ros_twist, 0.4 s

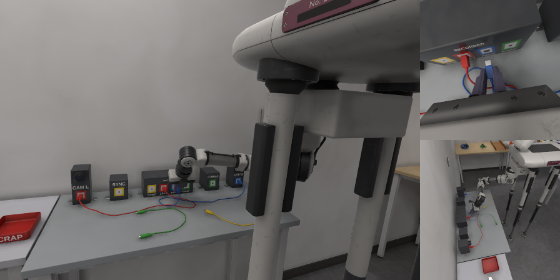R 729 172 52, 57 0 -82, 0 -100 0, 15. Base. Camera -228 430 468, 91 -38 -18, -38 -92 6

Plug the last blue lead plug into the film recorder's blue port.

twist: {linear: {x: 0.011, y: -0.004, z: -0.004}, angular: {x: 0.01, y: 0.00, z: -0.01}}
gripper: {position: 0.000}
cmd_vel: {linear: {x: 0.000, y: 0.000}, angular: {z: 0.000}}
